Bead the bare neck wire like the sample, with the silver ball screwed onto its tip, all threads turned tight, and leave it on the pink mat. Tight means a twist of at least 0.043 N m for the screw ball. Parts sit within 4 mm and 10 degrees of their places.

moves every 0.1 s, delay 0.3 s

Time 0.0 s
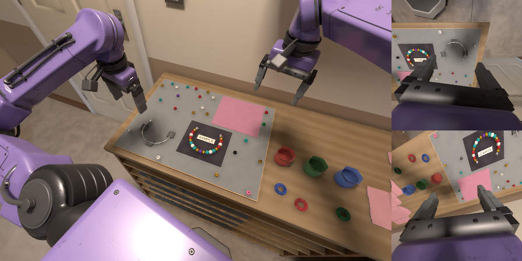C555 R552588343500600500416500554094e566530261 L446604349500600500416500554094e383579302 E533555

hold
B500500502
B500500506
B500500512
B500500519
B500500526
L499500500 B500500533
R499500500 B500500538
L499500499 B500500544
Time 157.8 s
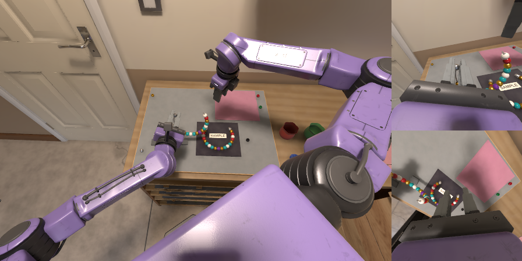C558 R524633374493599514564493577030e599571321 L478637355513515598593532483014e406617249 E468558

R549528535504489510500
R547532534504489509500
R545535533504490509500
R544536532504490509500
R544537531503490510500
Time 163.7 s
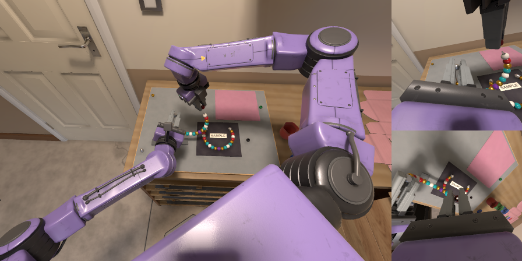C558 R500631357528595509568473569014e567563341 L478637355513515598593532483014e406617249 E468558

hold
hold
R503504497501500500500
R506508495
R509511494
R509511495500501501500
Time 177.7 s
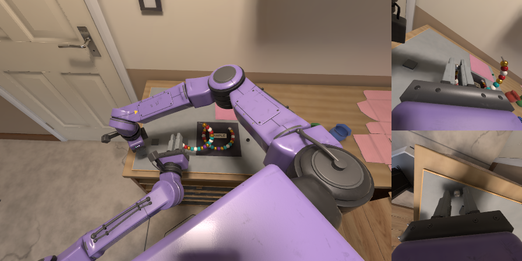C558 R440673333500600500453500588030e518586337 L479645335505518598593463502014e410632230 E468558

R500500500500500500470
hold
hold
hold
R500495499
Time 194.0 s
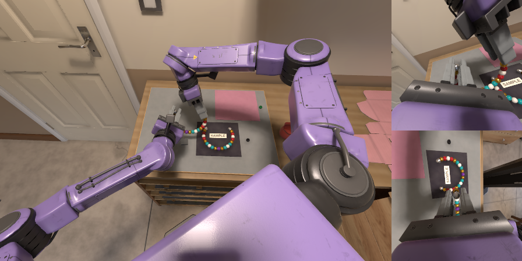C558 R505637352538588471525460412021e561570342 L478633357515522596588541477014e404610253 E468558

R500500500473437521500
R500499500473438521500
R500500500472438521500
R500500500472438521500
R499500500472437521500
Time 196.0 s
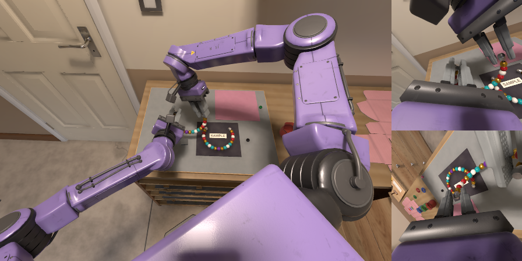C558 R505637353538588471413545521021e557558342 L478633357515522596588541477014e404610253 E468558

hold
R500500500500499500500
hold
R500500500500500500479
hold
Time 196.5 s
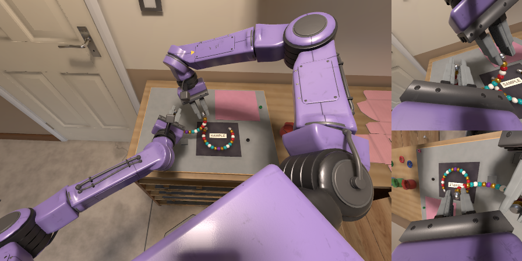C558 R505637352538588471408533479021e557558342 L478633357515522596588541477014e404610253 E468558

hold
hold
R500500500505511496500
R500500499514530490500
R500500499521548484500
R500500499526558481500
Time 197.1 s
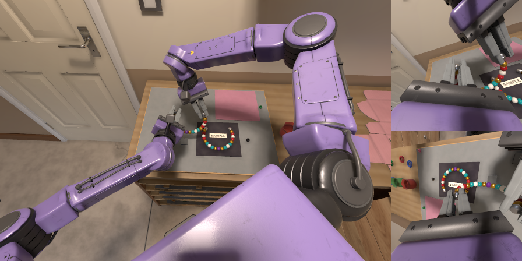C558 R505637353538588471408533479013e557558342 L478633357515522596588541477014e404610253 E468558

R500500500527561479500
R500500500527562479500
R500500500527563479500
R500499500528563479500
R500499499528563478500
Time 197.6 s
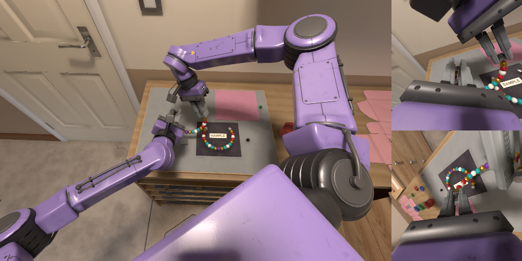C558 R505637353538588471429548552013e557559342 L478633356515522596588540477014e404610253 E468558

R500500499527563478500
R500500499527563479500e502509501
R500500500527563479500
R500500500528563479500
R501499499527563479500 L500500500501499500500
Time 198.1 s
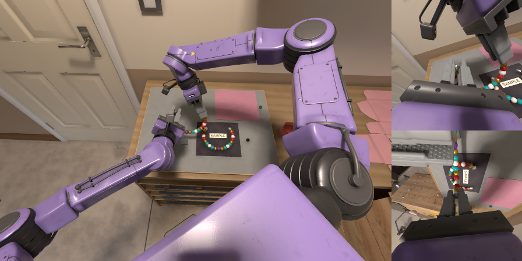C558 R505637353539588471514525596013e558562342 L478633356516522596588540476014e404610253 E468558

R500499499528563479500
R500499499527563479500
R500500500528563479500
R500500500527563479500e504511500
R500500500528563479500
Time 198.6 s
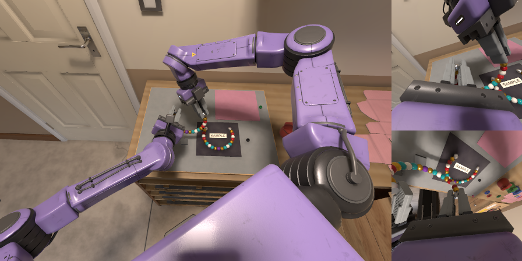C558 R505637353539588471585478547013e559565342 L478633356515522596589540477014e404611253 E468558

R500500499527563479500 L500499500500500501500
R500500499527563479500
R500500499527563478500
R500500499527563478500
R500500500527563478500
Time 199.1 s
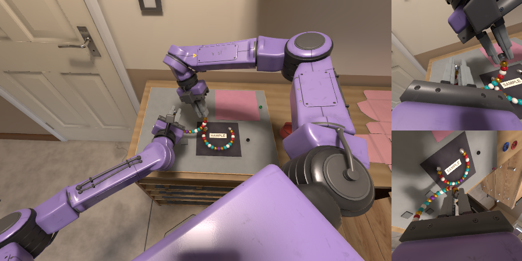C558 R505637353538588471575452453013e561569342 L478633356515522596588541477014e404610253 E468558

R500500500527563479500
R500500499527563479500
R500500499527563479500
R500500499527563479500e502514499
R500499500523553482500
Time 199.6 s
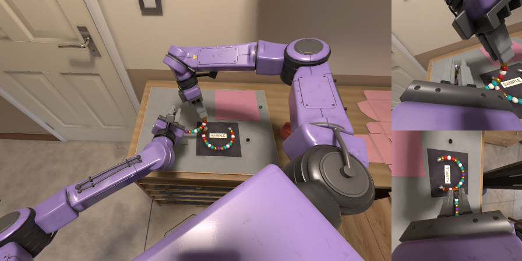C558 R505637353538588471492472404013e562572342 L478633357515522596588541477014e404610253 E468558

R500500500515534489500 L500500500
hold
R500500499
hold
hold
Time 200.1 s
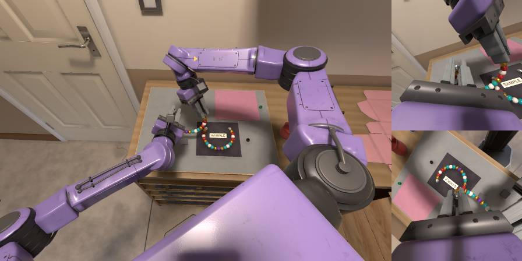C558 R505637353538588471427510433013e562576342 L478633357515522596588541477014e404610253 E468558

hold
hold
R500500500499500500510
R500499500499500500508
hold
hold
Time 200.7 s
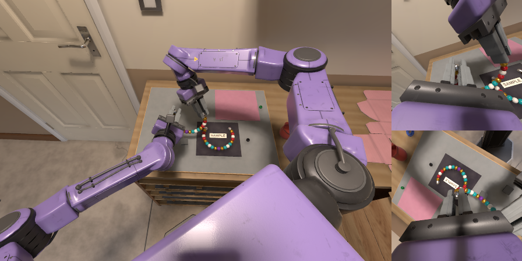C558 R505637352538588471426511434023e562576342 L478633356515522596588541477014e404610253 E468558

R500500499496489503500
R500500499487470510500
R500500499479452516500
R500500500474442519500 L500499499500500499500
R500500500473438520500
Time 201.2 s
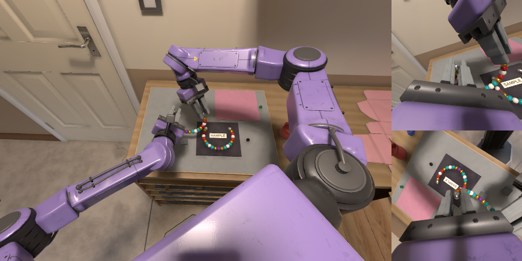C558 R505637352539587471433505426021e562576342 L478633357515522596588541477014e404610253 E468558

R500500500473437521500
R500500500472437521500
R500499500472437521500
R500499500472437521500 L500500500
R500500500472437521500
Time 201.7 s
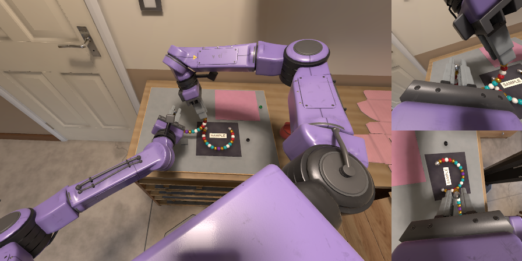C558 R505637352539587471516463409021e561571342 L478633356515522596588541477014e404610253 E468558

R500500499472437521500
R500500500473437521500
R500500500473437521500e498493500
R500499500472438521500
R500500499472438521500
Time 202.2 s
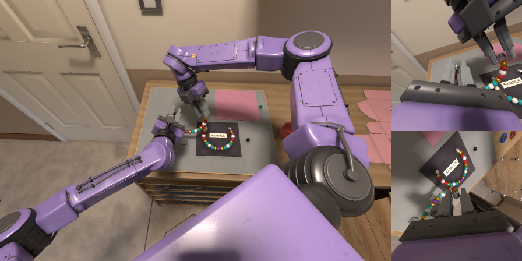C558 R505637353539587471586454477021e560566342 L478633357515522596588541477014e404610253 E468558

R500500500472437521500
R500500500472437521500
R500499500472437521500
R500499499472437521500
R499499500472437521500e500495499
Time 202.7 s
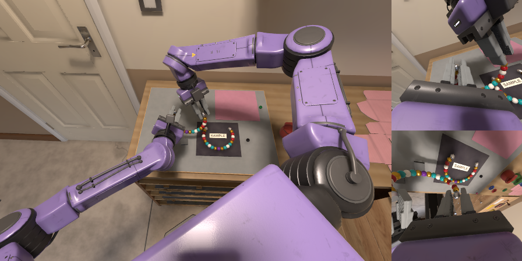C558 R505638353539587471573490567021e559563342 L478633357515522596588541477014e404611253 E468558

R499500499472437521500
R500500500472437521500
R500500500472437521500
R500499500472438521500
R500500500472438521500
